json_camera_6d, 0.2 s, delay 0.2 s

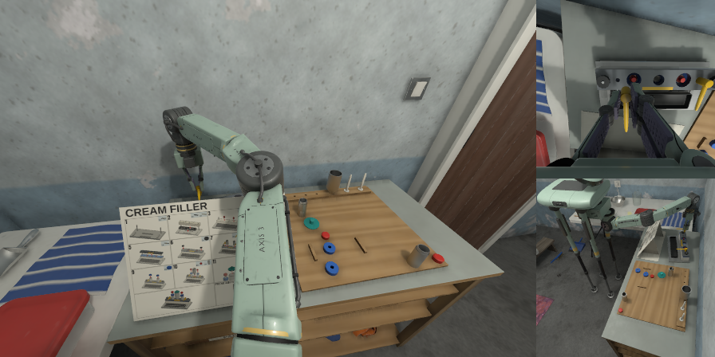R -267 25 701, 2 84 55, 95 -19 26, 15. Base. Head -9 34. Camera 1362, 0 -83 -55
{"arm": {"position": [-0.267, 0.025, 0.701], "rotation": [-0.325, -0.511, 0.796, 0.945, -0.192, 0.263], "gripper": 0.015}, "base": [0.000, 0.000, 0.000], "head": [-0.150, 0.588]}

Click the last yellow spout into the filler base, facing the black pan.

{"arm": {"position": [-0.286, 0.059, 0.716], "rotation": [-0.327, -0.511, 0.795, 0.945, -0.191, 0.266], "gripper": 0.000}, "base": [0.000, 0.000, 0.000], "head": [-0.150, 0.588]}
